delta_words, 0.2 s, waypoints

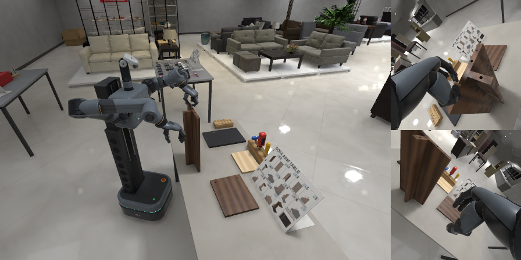R -123 642 872, 2 100 -1, 93 -2 36, 45, tips 17 16 124, 26 78 124, 6 78 124, -15 78 121. L -33 604 1194, 0 100 0, -96 -1 29, 0, tips 17 -35 107, 25 -56 109, 6 -45 65, -13 -42 58. Base. Camera 1799, -1 56 83, 100 1 0

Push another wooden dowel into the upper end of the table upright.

R right 0 tipaway 0t500500500i500500500r500500500 L up 8 away 1 open 1t500503500i500498500m500500500r500501500 B500500500
